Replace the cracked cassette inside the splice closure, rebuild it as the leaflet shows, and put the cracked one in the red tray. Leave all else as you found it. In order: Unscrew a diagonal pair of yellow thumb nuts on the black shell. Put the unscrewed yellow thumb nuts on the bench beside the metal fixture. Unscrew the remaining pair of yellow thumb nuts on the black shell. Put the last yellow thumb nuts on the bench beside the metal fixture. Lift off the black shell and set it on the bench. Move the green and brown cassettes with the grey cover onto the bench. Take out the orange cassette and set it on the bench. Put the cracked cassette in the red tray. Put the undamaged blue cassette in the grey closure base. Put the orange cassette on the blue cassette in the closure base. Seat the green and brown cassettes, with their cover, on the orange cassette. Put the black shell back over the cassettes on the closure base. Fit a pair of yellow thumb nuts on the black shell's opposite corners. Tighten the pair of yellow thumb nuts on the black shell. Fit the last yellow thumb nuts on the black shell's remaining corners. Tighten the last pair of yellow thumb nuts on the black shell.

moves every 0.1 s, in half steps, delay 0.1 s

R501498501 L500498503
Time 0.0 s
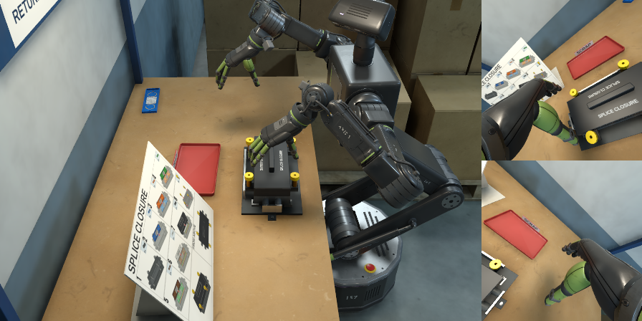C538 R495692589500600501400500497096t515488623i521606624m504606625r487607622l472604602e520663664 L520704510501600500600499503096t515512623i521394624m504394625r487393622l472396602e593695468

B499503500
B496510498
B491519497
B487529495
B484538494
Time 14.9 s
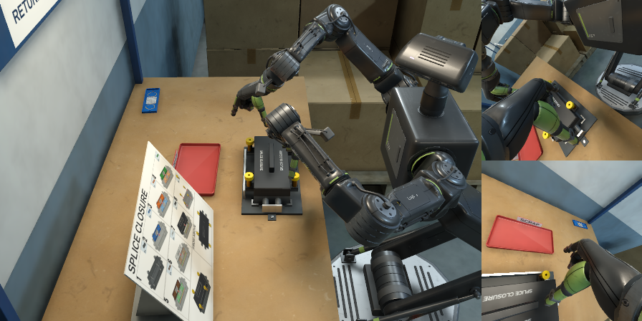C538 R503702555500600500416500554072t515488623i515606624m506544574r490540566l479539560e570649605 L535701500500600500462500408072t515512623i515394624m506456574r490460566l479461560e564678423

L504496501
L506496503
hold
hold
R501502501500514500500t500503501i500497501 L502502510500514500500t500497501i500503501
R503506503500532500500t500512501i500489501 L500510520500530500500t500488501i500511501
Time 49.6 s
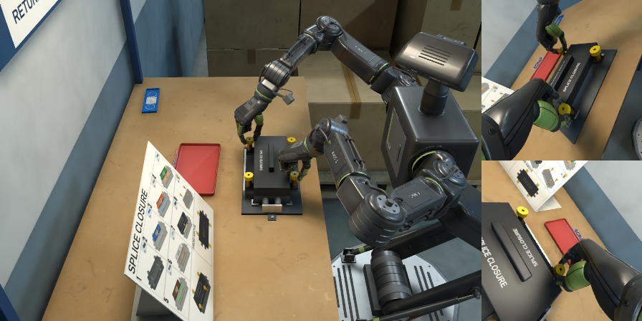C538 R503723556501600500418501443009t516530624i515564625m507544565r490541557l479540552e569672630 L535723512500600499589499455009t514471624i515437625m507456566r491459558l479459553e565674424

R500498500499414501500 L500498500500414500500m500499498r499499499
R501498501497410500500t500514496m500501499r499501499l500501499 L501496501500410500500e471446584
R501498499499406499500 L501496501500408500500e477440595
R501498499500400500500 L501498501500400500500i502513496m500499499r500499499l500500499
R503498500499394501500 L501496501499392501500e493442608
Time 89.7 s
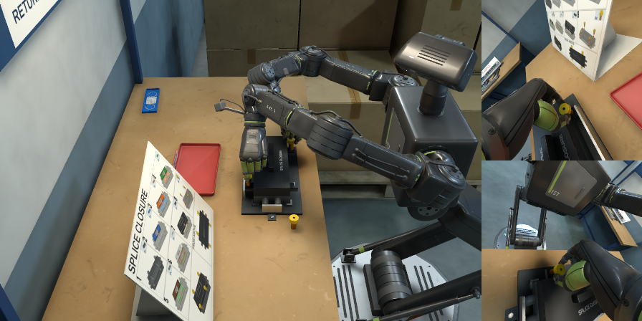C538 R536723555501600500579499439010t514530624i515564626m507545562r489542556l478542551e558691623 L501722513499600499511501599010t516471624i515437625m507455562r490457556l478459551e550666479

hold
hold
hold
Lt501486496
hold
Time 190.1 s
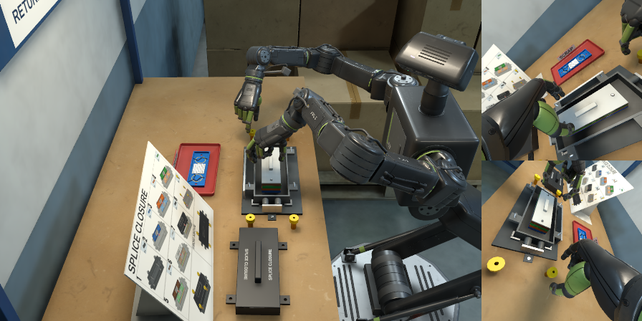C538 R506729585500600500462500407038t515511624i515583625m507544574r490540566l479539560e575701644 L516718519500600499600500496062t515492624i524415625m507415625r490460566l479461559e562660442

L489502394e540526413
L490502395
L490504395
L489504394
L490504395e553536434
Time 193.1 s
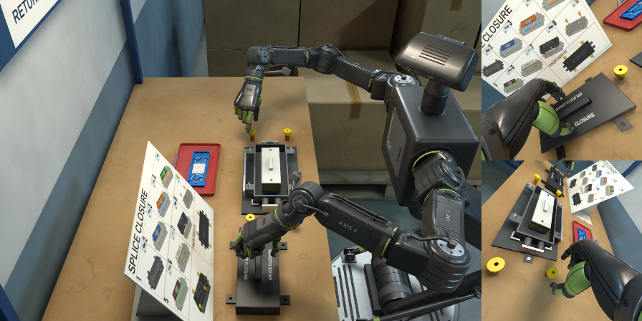C538 R506728585500600501462500407038t515511624i515583625m507544574r490540566l479539560e575701644 L506730445501600500600499494044t515483625i524424626m507424626r490460566l479461559e594687401

L500534500t500497500
L501518501t500497500
L503504500t500501500
Lt500494499i500504499m499504499r500500499
Lt500499500i500501500m500501500r499500500
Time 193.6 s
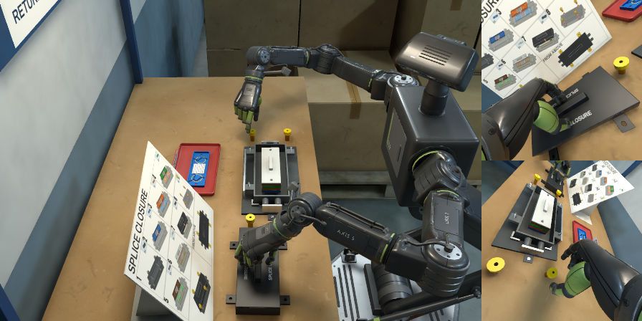C538 R506728585500600501462500407038t515511624i515583625m507544574r490540566l479539560e575701644 L506735444501600500600499495033t515479624i524430625m507430625r490460566l479461559e594689400

Lt500498500i500499500r499500500
Lm500498500r500500501
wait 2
Lt500495500i500505500m500505500
Lm500504500
Lt500495500i500505500m500505500
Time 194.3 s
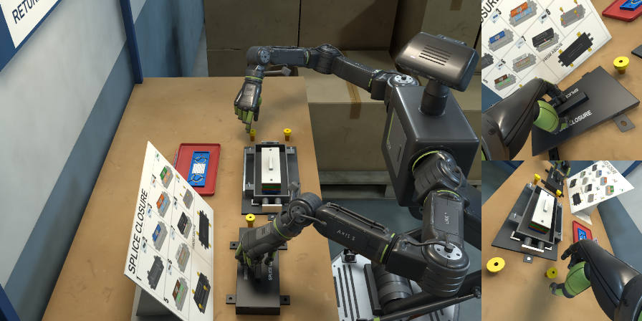C538 R506728585500600501462500407038t515511624i515583625m507544574r490540566l479539560e575701644 L506735444501600500600499494025t515474624i524433625m506433625r490460567l479461559e594689400

Lt500495500i500505500m500505500
Lt500496500i500505500
Lt500496500i500505500m500505500
Lt500495500i500505500m500505500
Li500501500m500505500
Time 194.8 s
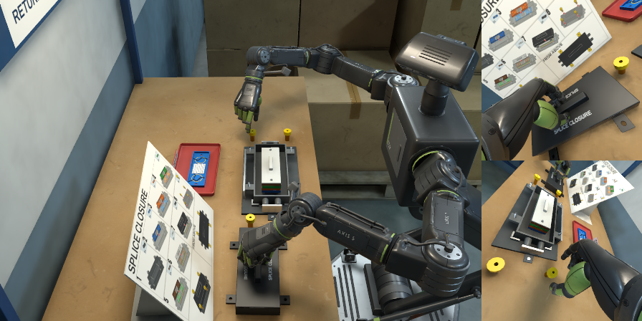C538 R506728585500600501462500407038t515511624i515583625m507544574r490540566l479539560e575701644 L506735444501600500600499494014t515468625i524439626m506439626r490460567l479461559e594689400

Lt500496499i499502499m500501499r500500499
Lt500490497i499505498m500504498r500500497l500500498
Lt501484494i498509497m499507496l501500497
Lt501483494r500500497
L501488501t501483494i499510497m499509496r500500497l501499497
L501470501r500500497
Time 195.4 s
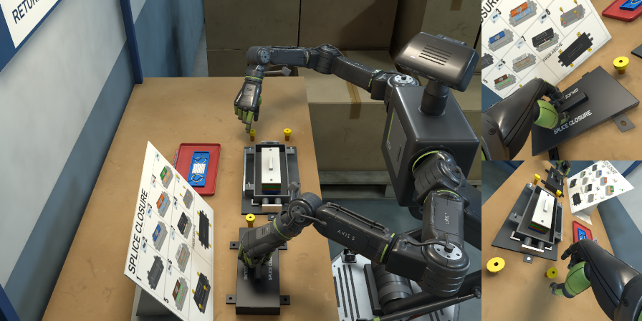C538 R506728585500600501462500407038t515511624i515583625m507544574r490540566l479539560e575701644 L506735444501600500600499494011t515466624i523440625m506440625r490460563l479461557e594689400

L501452501r500500497l500500498
L501444501t502483494i498509497r500500497l500500498
L503442503e497478506
L503438508r500499497l500499498e496474507
L506440528e490472510
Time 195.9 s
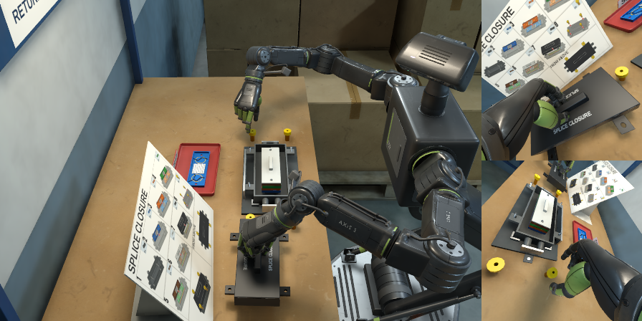C538 R506729585500600501462500407038t515511624i515583625m507544574r490540566l479539560e575701644 L506722445501600500600499494011t515466624i524441625m506440625r490460559l479460553e594684402

L510450558500498500500e478468517
L512464585r500499499l500499499e468462524
L512480599e464460529
L514490603
L517492603m500508497r499499499
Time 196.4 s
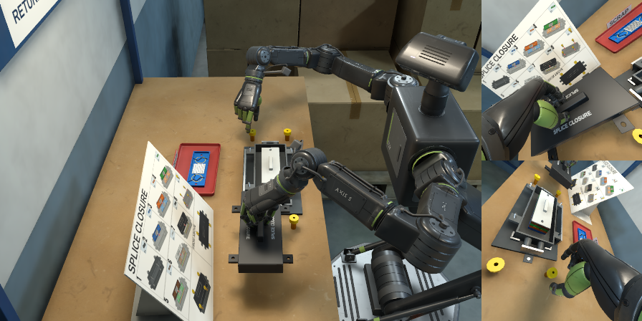C538 R506728585500600501462500407038t515511624i515583625m507544574r490540566l479539560e575701644 L509713464500600500600499495011t515466624i524441625m506440625r490459557l478459551e585674409

L518492604
L517492606e452458554
L515494605e454456561
L517492603e455460566
L517492603e455464571
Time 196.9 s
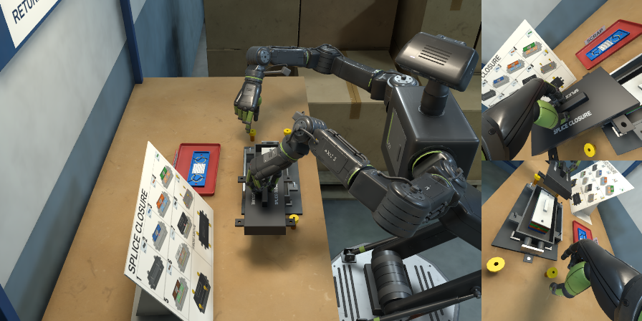C538 R506729585500600501462500407038t515511624i515583625m507544574r490540566l479539560e575701644 L513712492501600499600499496011t515466624i524441625m506440625r490458556l478458551e572663424

L515494602e457466578
L515494602e461470582
L515492602e466474587
L517496600e470478588
L517502595e473484588
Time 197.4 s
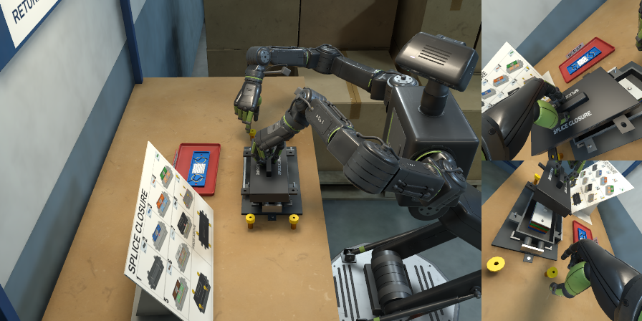C538 R506729585500600500462500407038t515511624i515583625m507544574r490540566l479539560e575701644 L517712520501600499600499496011t515466624i524441625m506440625r490458556l478458551e562655448

L512514573501500501500
L507528538
L504528510
L501514499
hold
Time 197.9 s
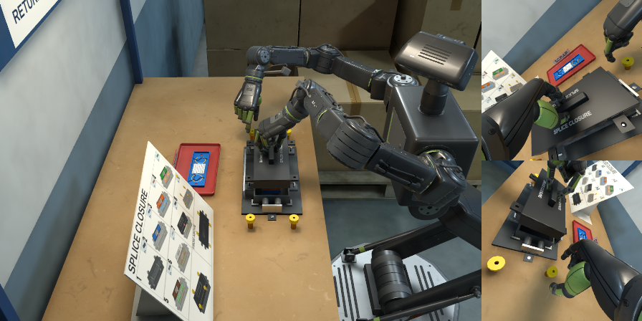C538 R506729585500600500462500407038t515511624i515583625m507544574r490540566l479539560e575701644 L519717534500600499600500496011t515466624i524441625m506440625r490458556l478458551e558656458

hold
hold
hold
L503496497
L503496494
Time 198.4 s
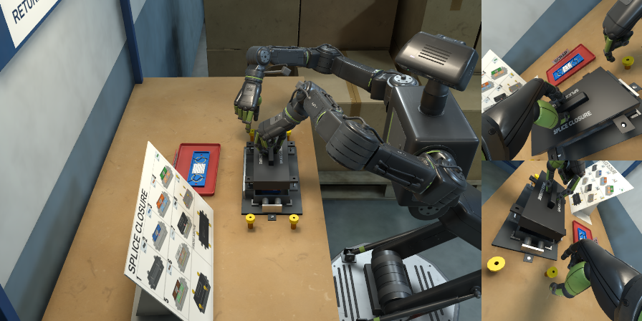C538 R506729586500600500462500407038t515511624i515583625m507544574r490540566l479539560e575701644 L519718534500600499600500496011t515466624i524441625m506440625r490458556l478458551e558656458

hold
hold
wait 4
L501504499
L503512500499498501500
L503516500
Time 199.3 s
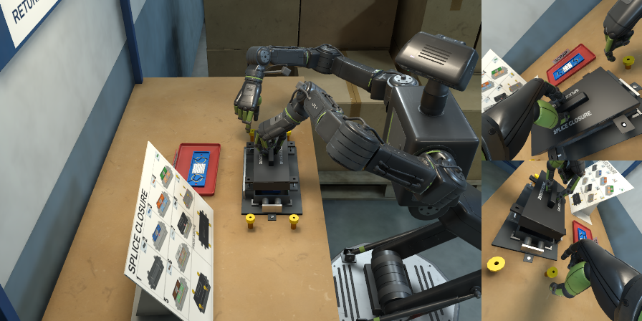C538 R506729585500600500462500407038t515511624i515583625m507544574r490540566l479539560e575701644 L519719533500600499600500496011t515466624i524441625m506440625r490458556l478458551e558657458

L501514499
hold
hold
hold
hold
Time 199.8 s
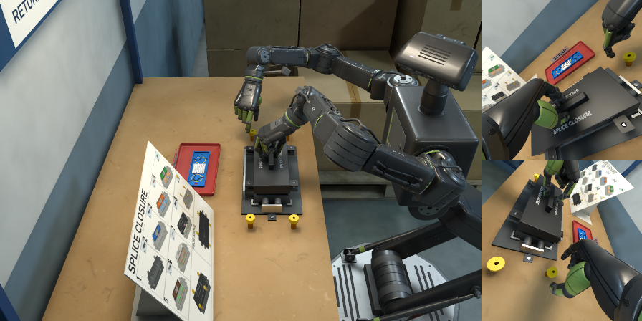C538 R506729585500600500462500407038t515511624i515583625m507544574r490540566l479539560e575701644 L519721534500600499600500497011t515466624i524441625m506440625r490458556l478458551e557657458

hold
L501506499
L501512499
L503508497
L503500497
hold
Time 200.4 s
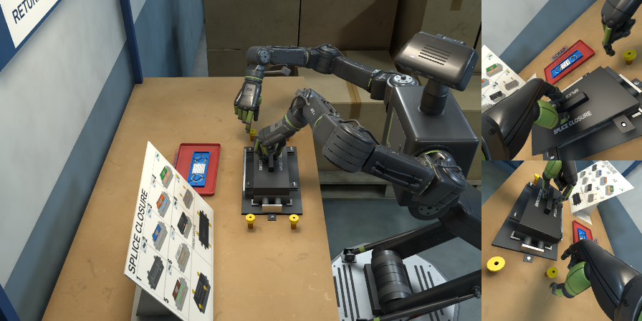C538 R506729585500600500462500407038t515511624i515583625m507544574r490540566l479539560e575701644 L519724534499600499600501497012t515467624i524440626m506440625r490458556l478458551e556658458

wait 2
L501498499t501492498i499505499m500505498
Lt500499500i500501500m500501500
Lt500502500i500498500m500498500
Lt500504500i500496500m500495500
Lt500509499i500489499m500489499r500501502l500501501
Lt500509500m500491500r501503503l500501504
Lt500506500i500494500m500495500r500501506l500501503
Lt500502500r500500504l501501505
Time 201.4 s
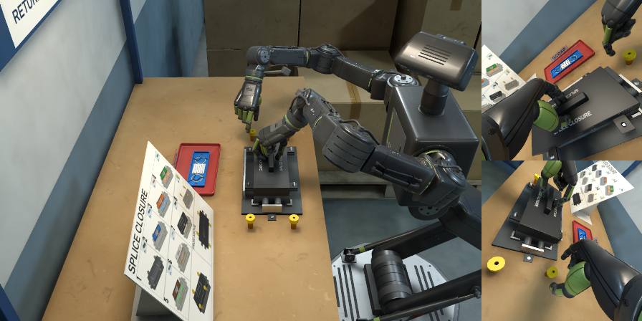C538 R506729586500600500462500407038t515511624i515583625m507544574r490540566l479539560e575701644 L519724534499600499600500497032t515476624i524430625m506430625r490460559l478459554e556658458

Lr500500503l501501504
Lr500500502l501501504
L501486499r500500502
L503468497r500500502
L506450489r500500502l500500501e518478490
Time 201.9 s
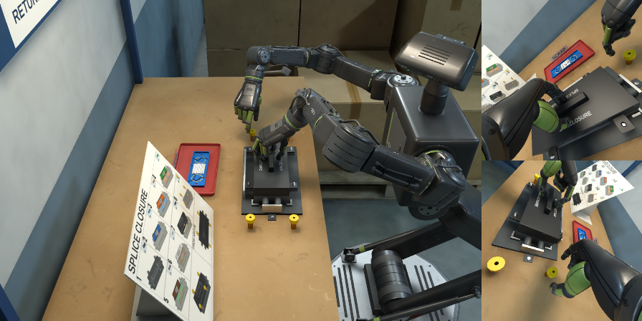C538 R506729585500600500462500407038t515511624i515583625m507544574r490540566l479539560e575701644 L519722534500600499600500497033t515477624i524430626m506430625r490460564l479461559e557657458

L508440474500498500500r500500502e525474477
L515450450501494499500e528482457
L522478421501490499500e530496432
L526500402500490500500e535506416
L529508396500488500500e537512413
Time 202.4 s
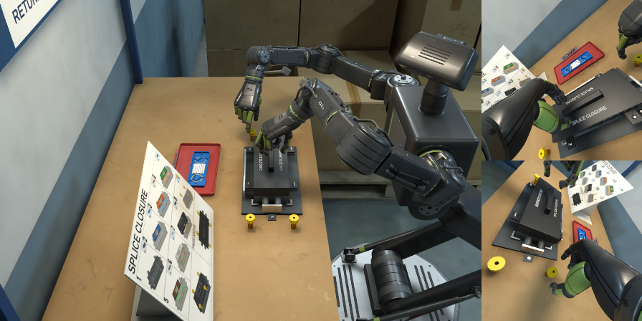C538 R506729585500600500462500407038t515511624i515583625m507544574r490540566l479539560e575701644 L523712521500600499600500502032t515477624i524430626m506430625r490460566l479461560e565654443

L527506398500488500500e542518415
L527508401499490499500e547524417
L526506413500490497500e545524429
L519504435500492497500
L511502460500496500500
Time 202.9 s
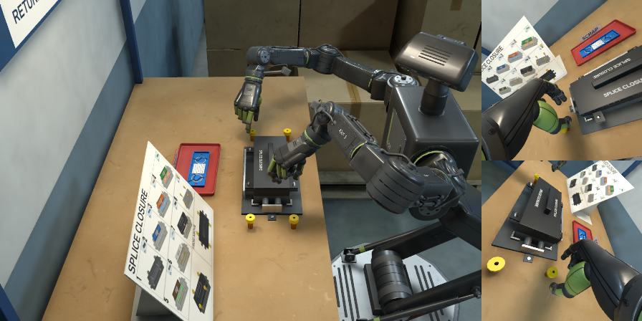C538 R506728585500600500462500407038t515511624i515583625m507544574r490540566l479539560e575701644 L529714495501600500599499512032t515477624i524430626m506430625r490460566l479461560e576660423

hold
L503498497
hold
hold
hold
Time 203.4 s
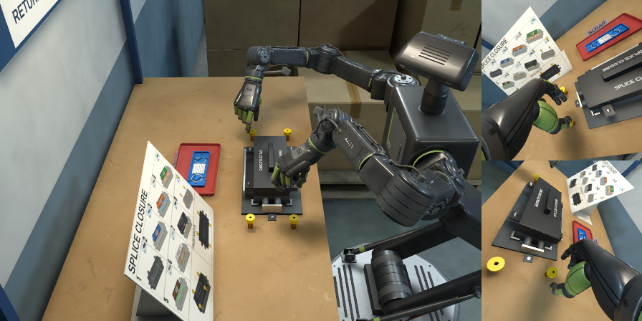C538 R506729585500600500462500407038t515511624i515583625m507544574r490540566l479539560e575701644 L530715492501600500599499513032t515477624i524430626m506430625r490460566l479461560e578661421

hold
Lt500504501i499495501m500504498
Lt500514502i497483502m499517487
Lt500526501i496472500m499526467
Lt500529498i494472497m500520462
Lt500522497i494482496m501508469
Lm501501481
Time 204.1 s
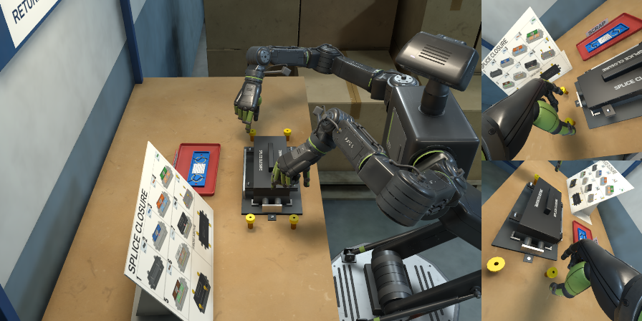C538 R506729585500600500462500407038t515511624i515583625m507544574r490540566l479539560e575701644 L530715492501600500599499513063t515505625i518399625m505456588r490460566l479461560e578661421

Lm501501490
Lm500501495
hold
hold
R501484499t500505500i500495500 L505504480t500492502i500508502
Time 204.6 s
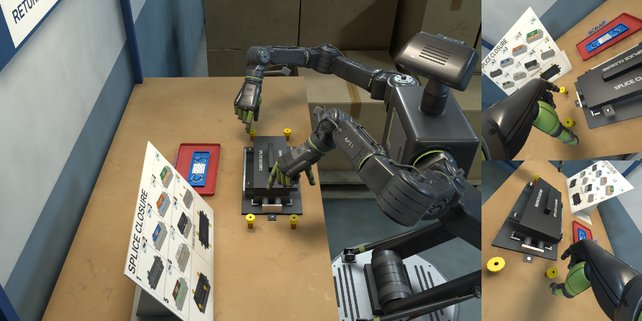C538 R506729585500600500462500407038t515511624i515583625m507544574r490540566l479539560e575701644 L530715492501600500599499513072t515512623i515395624m506457574r490460566l479461560e578661421

R501474499t500510500 L511514460t500483502i500518502
R503490497t500505500i500495500 L515536450t500484501
R503514500t500504500i500495500 L514556455t500489500i500511500
R501518501t500503500i500495500 L508558474t500491499i500510499
L503546491t500488500i500511500e499514496
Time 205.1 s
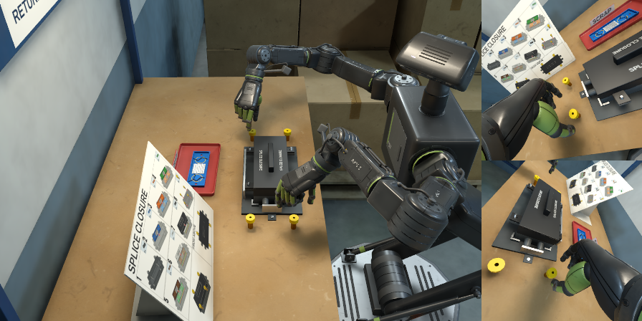C538 R506728585500600501462500407026t515518624i515575625m507544574r490540566l479539560e574701644 L533725482501600500599499513042t515493624i515415625m506457574r490460566l479461560e582671412

Rt501505499i501494499m500500499l500501499 L503524500t500488500i500512500e497502503
Rt500499500i500499500m499500500l500501500 Lt500490500i500505500
Rt501507499i501492499m500500499r500500499l500500499 L504498499t500498500i500504500
Rt500499501i500502501m500500501r500500501l501500500 Lt500498500
Lt501500500i500502500
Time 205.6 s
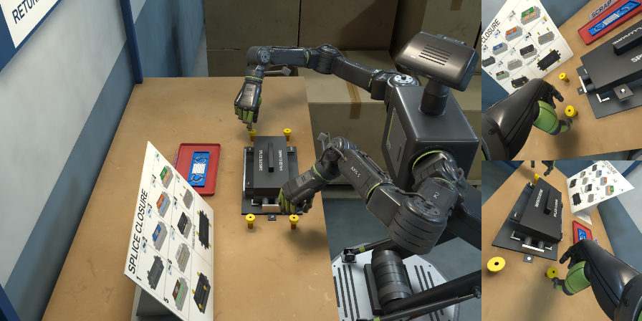C538 R506729585500600500462500407017t515524624i516568625m506544574r490540565l478539559e575701644 L533729481501600500599499513025t515482625i515426625m506457574r490460566l479461560e582671412

Rr500500501 Lt500497500
Rt500499500 Lt500494499i500507499m500500499r500500499l500500499
Lt500499500i500501500m500499500r500499500l501500500
Lr500500501
Lt500502500m500500501r500500501
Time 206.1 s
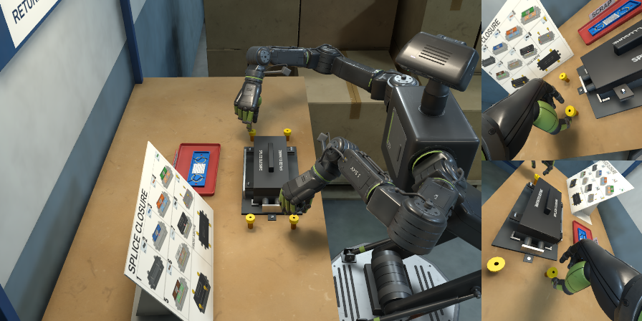C538 R506729585500600500462500407022t515521625i515573626m506544575r490540566l479539559e574701644 L533729481501600500599499513022t515479624i516428625m506456574r490460566l479461560e582671412

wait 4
L501498501
hold
hold
hold
R503514500499500499500 L500516500497498500500
R501532501 L499532501
R501536501 L500534503
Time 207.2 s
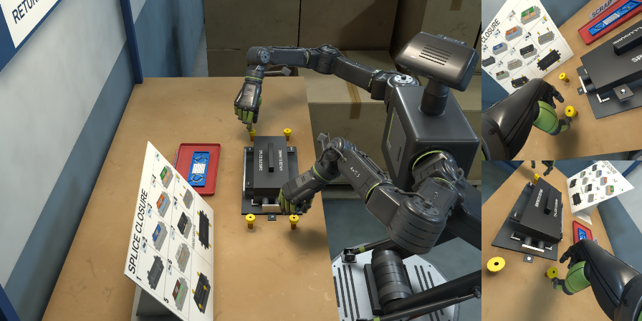C538 R506731585501600500462500407022t515521625i515573626m506544575r490540566l479539559e575703644 L533731482501600499599499514022t515480624i516428625m506457574r490460566l479461560e580672413

R503528500 L501526501
R503514500 L503514500
R503504500
hold
hold
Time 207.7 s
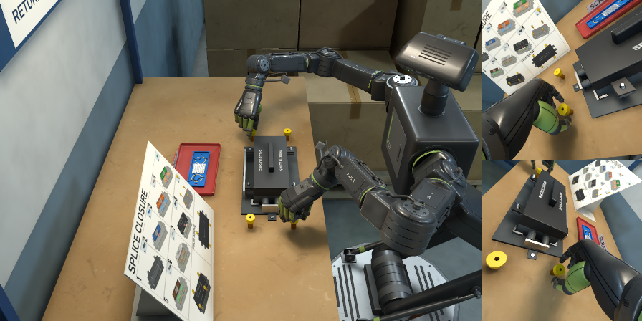C538 R507736585501600500462500407022t515521625i515573626m506544575r490540566l479539559e576705644 L532736482501600499599499513022t515480624i516428625m506457574r490460566l479461560e579673413

hold
Rt500513500i500487500 Lt500488500i500512500
hold
Rt500504500i500495499m500500499 Lt500489500i500509500
Rt501506498i501493497m500500498r500500499 Lt500501500i500503499
Rt501512496i502488496m500500497r500500497l500500498 Lt501496498i501508497m500500499r500500499l500500499
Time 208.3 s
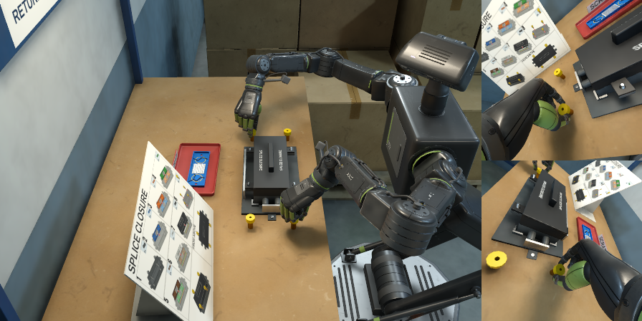C538 R507736586501600500462500407011t515528625i515564625m506544574r490540566l479539559e576705644 L532736482501600499599499513011t515472625i515435626m506457574r490460566l479461560e579673413

Rt501516495i502485495m500500497 Lt501490497i502513496m500500497r500500497l500500497
Ri502486496m500500497r500500497l500500497 Lt501485496i502514496
Rt501514496m500500497r500500497 Lt501485496m500500497r500500497
R503488500m500500497r500500497l501501498 L501488499t501485496m500500497r500500497l501500498
R501470501m500500497r500500497l501501498 L501470499m500500497r500500497l501500498
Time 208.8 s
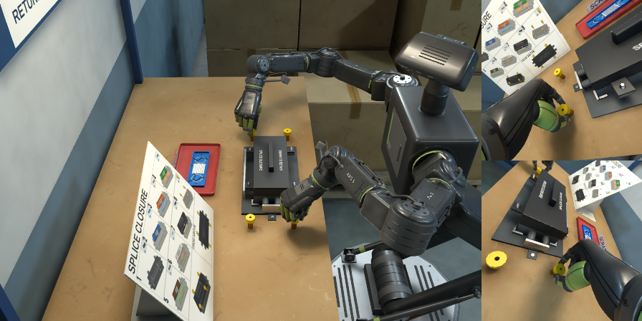C538 R507736586501600500462500407009t515530624i515564625m507544569r490540562l479540556e576704644 L532735482501600499599499513010t515472624i515438625m506456571r490460562l479461556e579673413

R501450499 L501452501m500500497r500500497l500500498
R501440496m500500497r500500497l500500498 L501440504m500500497r500500497l500500498
R501432487500496500500e483466483 L503434514500494500500e506458517
R500430475500488500500m500500497r500501498l500500498e473464473 L505430527500488500500m500500497r500499497l500499498
R498438456500480500500e463468461 L506438545500480500500
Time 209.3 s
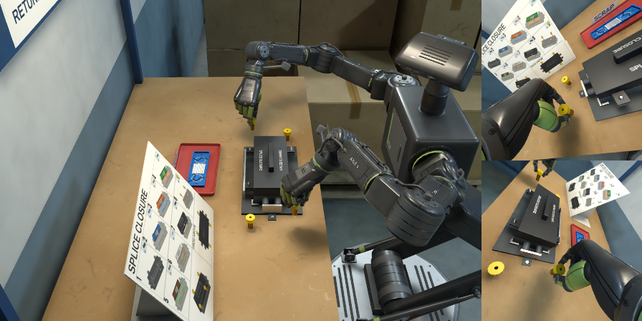C538 R506720583500600500466500406009t515530624i516564625m507544565r491540558l479540553e572697641 L533720485501600499598500518010t515472624i515438625m506456566r491460558l479460553e581664417

R495458439500472500500m500501498r499501499l500501499 L506458562500472500500m500500497l500499498
R495476431501468501500 L506476573500468500500
R495490428501466501500m500501499r499501499l500501499 L506490576500468500500m500499498r499499499l500499499
R495498428500468500500 L509500573500468500500
R496504429500468500500 L509506571501468501500
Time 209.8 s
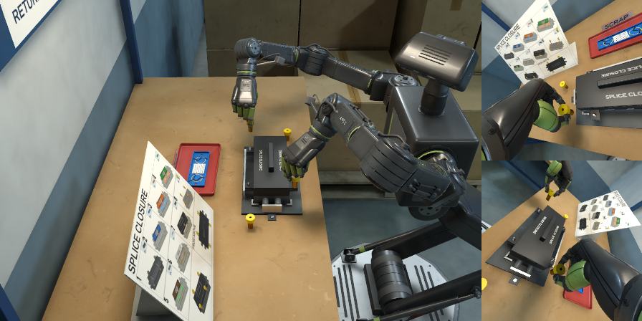C538 R504714567500600500492501400010t515530624i515564625m507545563r490541557l478541551e562694629 L534714502501600499591500543010t515472624i515438625m506456563r490459556l478459551e572652436

R499514443500474500500r500502499 L508514558501474501500r500498499
R501526467500486500500 L506526531500486500500e482496550
R501526487 L503526511e490502521
R503512497 L501512501
R503500500499500501500
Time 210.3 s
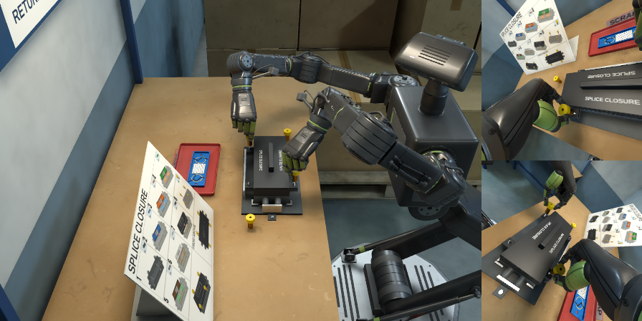C538 R503719557501600500507500400010t515530624i515564625m507545563r490543556l478542551e555696619 L535719512500600499583500556010t515472624i515438625m506455563r490457556l478459551e565649454

hold
hold
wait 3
R501500499 L501500499
R501504499 L500504500
R501506499 L500508500
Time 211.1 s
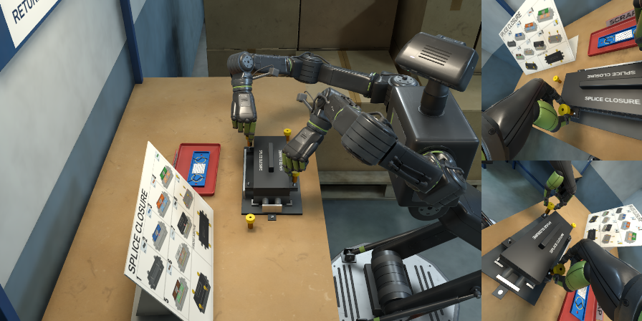C538 R503720556500600500507500400010t515530624i515564625m507545563r490543556l478542551e556697619 L535720512500600499583500556010t515472624i515438625m506455563r490457556l478459551e565649454

R501506499 L500510500
R503506500e500496503 L503510500
R503508500 L503508500
R501506499 L501504499
R501508499 L501502499
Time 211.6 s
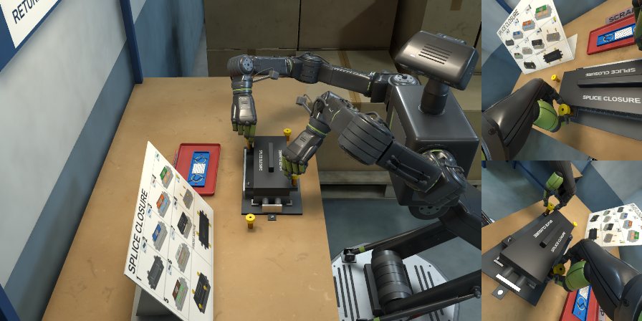C538 R503723557500600500507500400010t515530624i515564625m507545563r490543556l478542551e556697620 L535723512501600499583500556010t515471624i515437626m506455563r490457556l478459551e563650455

R501504499
hold
hold
R501498501500510500500 L501498499500508500500
R501496501503524500500 L501498499500524500500
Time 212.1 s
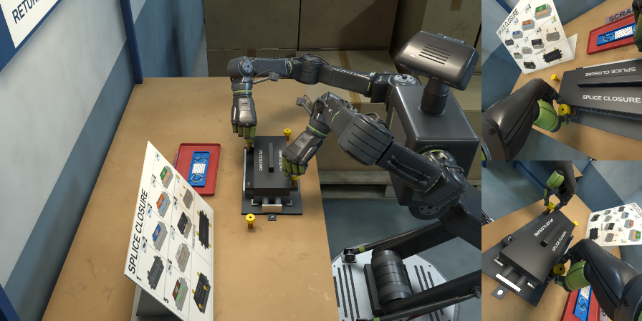C538 R503723556500600500504500400009t515530624i516564625m507545563r490543556l478542551e556698621 L535723512501600499584500554010t515471624i515438626m506455563r490457556l478459551e563650454

R501496501503558500500 L503498500501558499500
R500496500501590501500 L503498500501590499500
R503496500500600503500e534478551 L503498500501598501500e526546399
R503496500499598501500 L501498499501596501500
R501498501499594501500 L501498499500594500500
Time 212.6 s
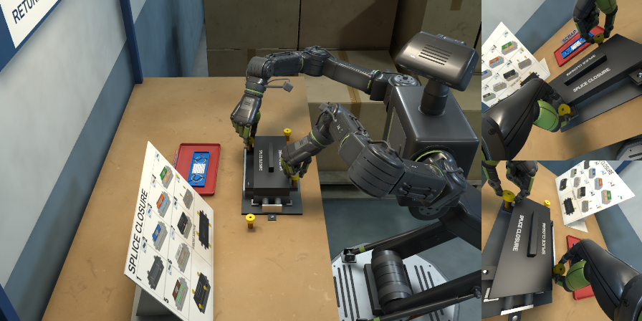C538 R504723556500600501435501424009t514531624i516564626m507545563r490543556l478542551e563694631 L535723512501600499598499482010t516471624i515437626m506455563r490457556l478459551e568660432

R500498500499594501500t503513496 L501498499500594500500e522558429
R501496501500594500500 L501498499501592501500
R501496501500590500500 L501498499501588501500
R501498499501586501500e477466455 L501498499501586499500e490564476
R503498500501588501500 L501498499501588499500e476574490
